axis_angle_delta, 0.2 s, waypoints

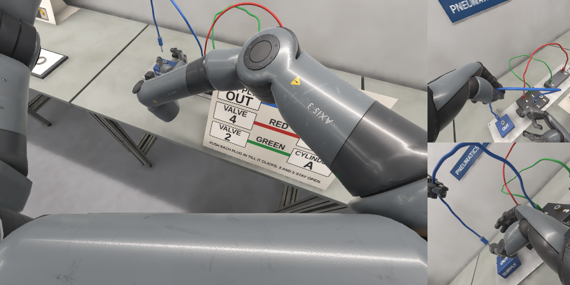R 677 166 154, 84 54 -5, 54 -84 5, 38, tips 17 20 123, 26 74 125, 6 74 125, -13 40 67. L 738 168 341, -18 -28 -94, -81 59 -2, 0, tips 16 -43 124, 24 -51 125, 6 -46 124, -14 -43 57. Base. Head 0 62. Camera 115 0 560, 47 0 -88, 0 -100 0

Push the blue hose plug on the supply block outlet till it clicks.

right position: 0.0 0.0 0.0; gripper: 3.8; thumb: 0.0 0.0 0.0; index: 0.0 0.0 0.0; middle: 0.0 0.0 0.0; ring: 0.0 0.0 0.0
left position: -0.1 0.0 0.1; thumb: 0.6 -3.0 -1.5; index: -0.2 1.8 -0.8; middle: 0.0 1.3 -0.9; ring: 0.0 0.0 0.0
base: 0.0 0.0 0.0
